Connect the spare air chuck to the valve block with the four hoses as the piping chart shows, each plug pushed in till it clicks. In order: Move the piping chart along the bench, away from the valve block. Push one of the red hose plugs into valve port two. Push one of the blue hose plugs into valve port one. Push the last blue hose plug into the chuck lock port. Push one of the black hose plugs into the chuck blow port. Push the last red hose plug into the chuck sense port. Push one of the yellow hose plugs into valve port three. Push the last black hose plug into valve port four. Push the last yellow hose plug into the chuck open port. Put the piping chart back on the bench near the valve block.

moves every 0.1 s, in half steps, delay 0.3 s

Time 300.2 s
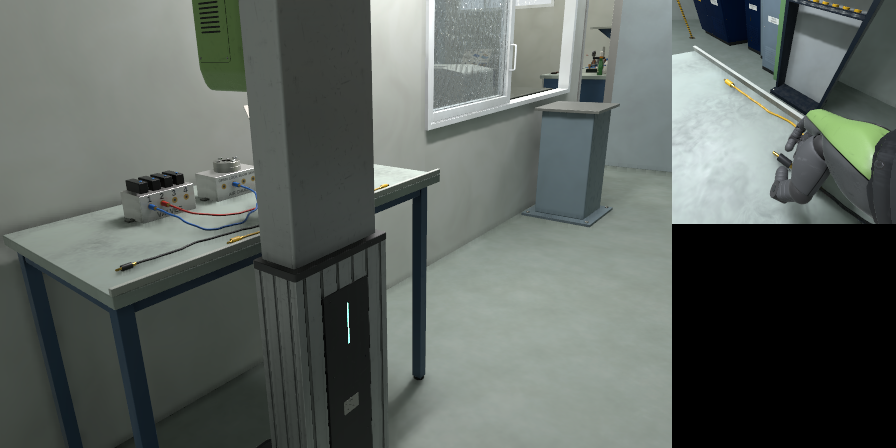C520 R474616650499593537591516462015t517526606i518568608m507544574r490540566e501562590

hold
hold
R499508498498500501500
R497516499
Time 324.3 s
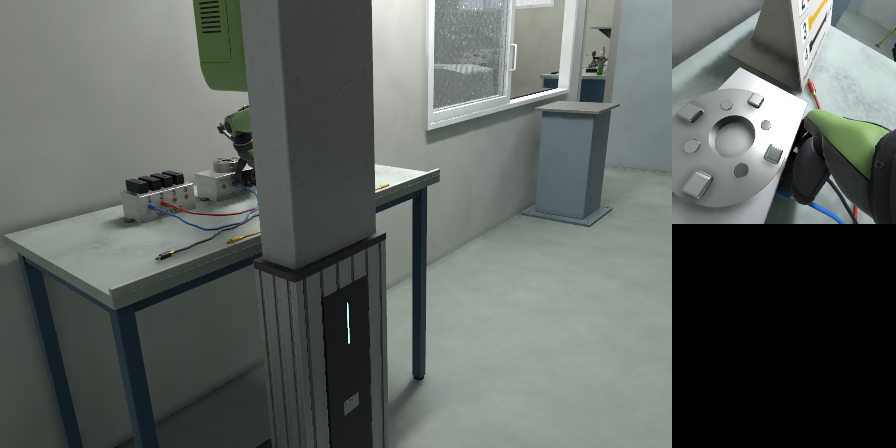C520 R417618683464592482563538568000t514538603i518556609m507546562r489543556e456543614

Rt501495501i500503499
Rt503490503i499509498m500500502r500498504
Rt505488505i499509498m500499506r500499505
Rt507487505i499508498m500498509r501499505
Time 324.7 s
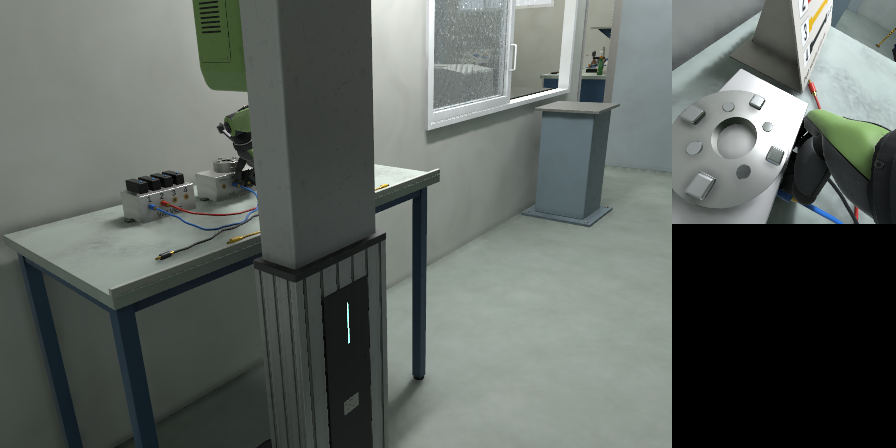C520 R416618683464592483563538568001t512536602i518558609m507546562r489543556e457543614

Rt508488504m500499505r501499505
Rt506492504m499499508r501498506
Rt503501501i501495499m499500505r500499503
Rt503512497i502487495m500500502r500500499
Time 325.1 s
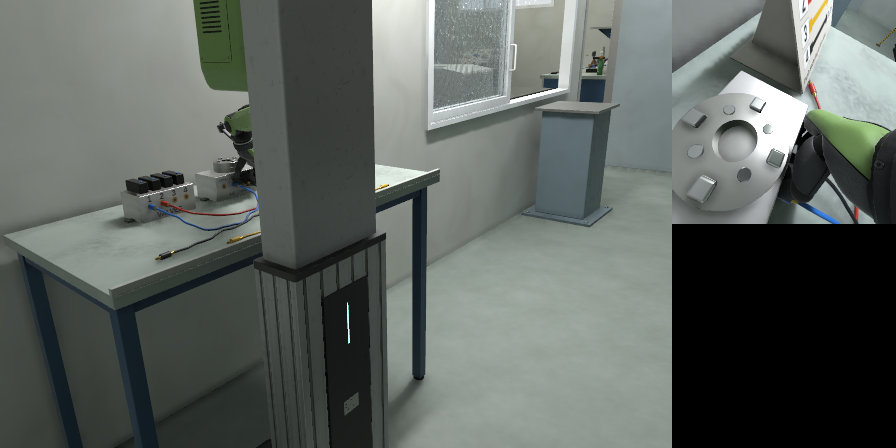C520 R416618683464592482563538568012t515529605i517567607m507544568r490542561e456542615

Rt504520492i504480490m500501498r500500497
Rt504520491i504482491m500500497r500500497
R505494496501498497500t503512495i502487494m500500497r500500497
R512476493502500493500t502508498i501491497m500500497r500500497
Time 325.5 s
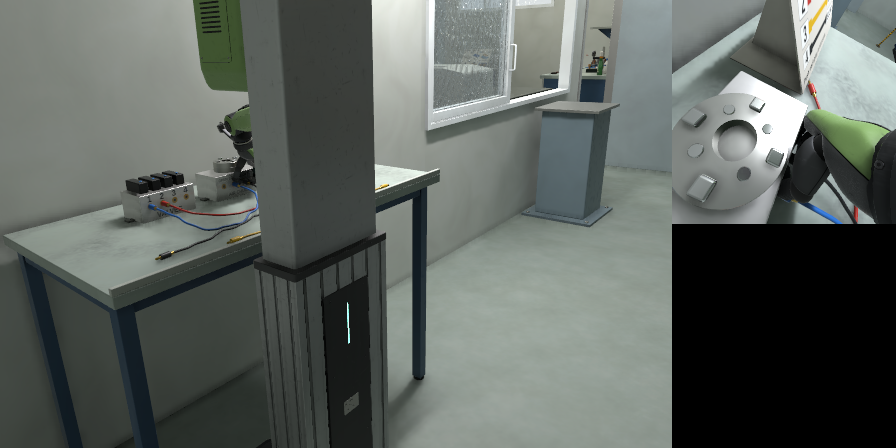C520 R416618683464592483563538568005t516532604i518562605m506544569r490540564e456543615

R519460482504500494500t501502500i501494499m500500497r500500497
R520448467507502497500t500499500i501497498
R516446445512502504500t500499500i501497498m500500501r500501500
R508456429516500509500i500498498r500500502
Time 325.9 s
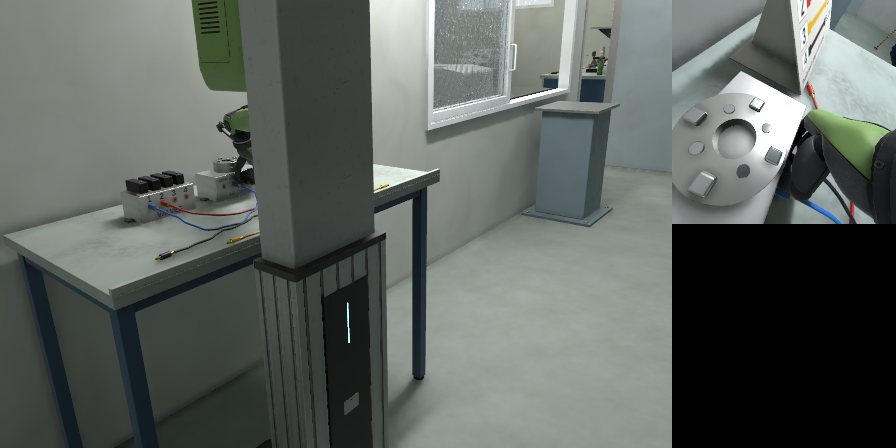C520 R417616683466592482563536568001t518537605i518561607m506544565r490540560e458545613

R503472422518500515500t499490502i498511502m500500505r500500504
R500478419518500521500t497481503i497519502m500500506r500499505
R498476409516502526500t497481509i497524514m500500506r500500504
R500470397516502530500t499481516i498521518m500500505r500500503
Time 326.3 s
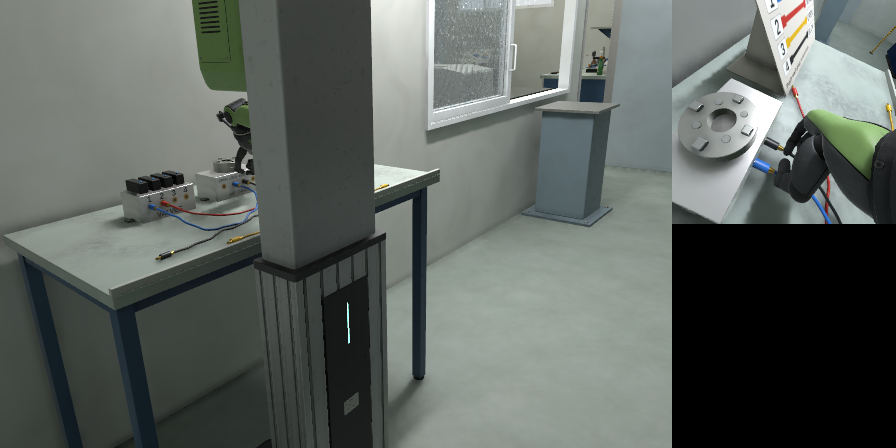C520 R420606672463592492563532571001t518536605i518560606m506544566r490540560e470555605

R499468394513502534500t502483515
R499470394509502535500i500505505
R500476396505502537500t500494503
R507484397501504538500t499497501
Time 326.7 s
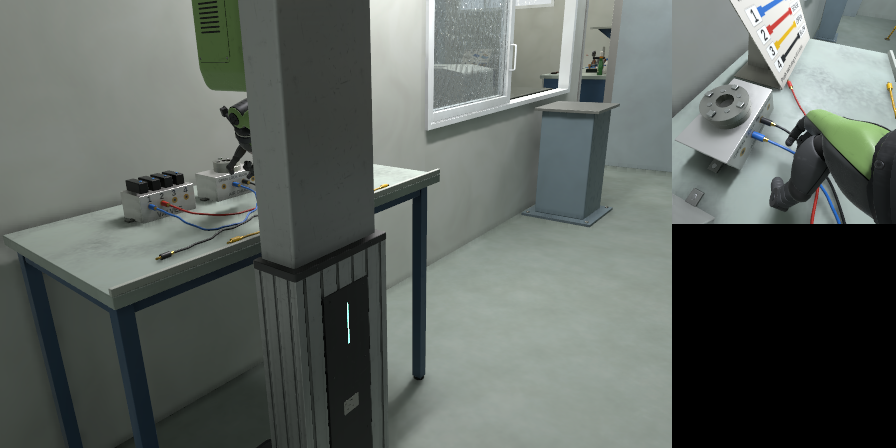C520 R420600655446584503557535574040t515512619i515590623m506544573r490540565e486565589

R517496396497504537500t498498500
R526506392494506536500
R532514392491508533500
R534520398488510532500
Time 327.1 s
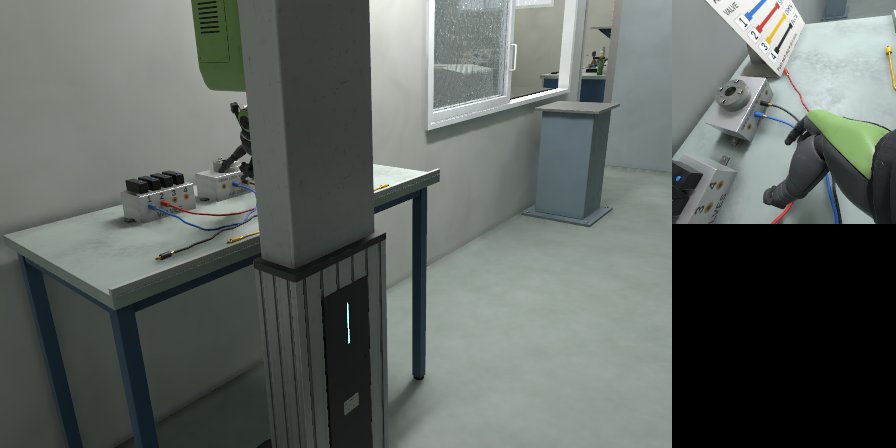C520 R420595637428570507550544575050t516503625i515592626m506544574r490540566e501568572

R531520412488508526500
R526518426491508521500
R515510454494506513500
R505506479
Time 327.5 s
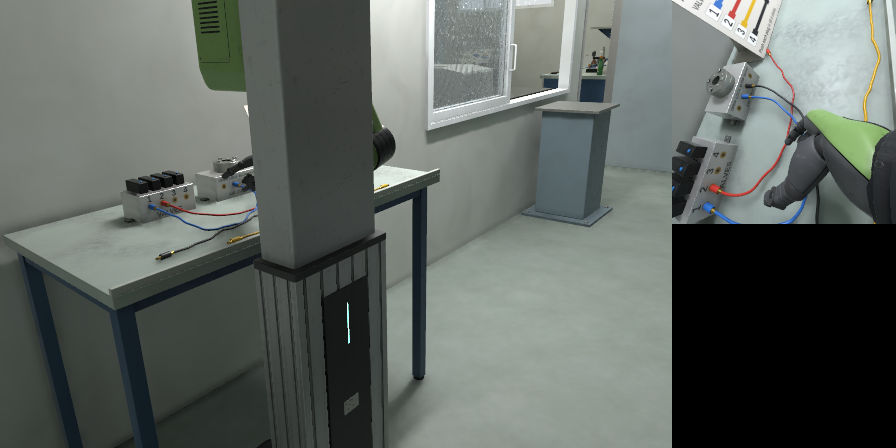C520 R427597613413549508541561568051t515502624i515592626m506544574r490540566e516564551

hold
hold
hold
hold
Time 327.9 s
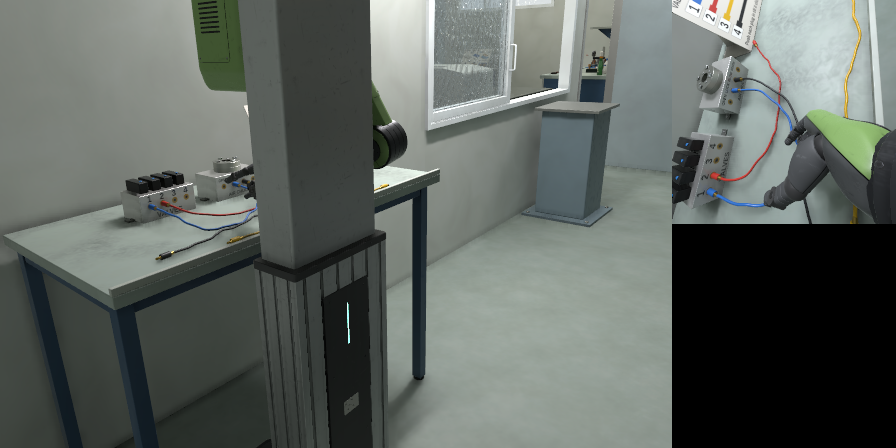C520 R429599606410542509538566565051t515502624i515592626m506544574r490540566e522560540

R499500498500500500500
R499500498
hold
hold
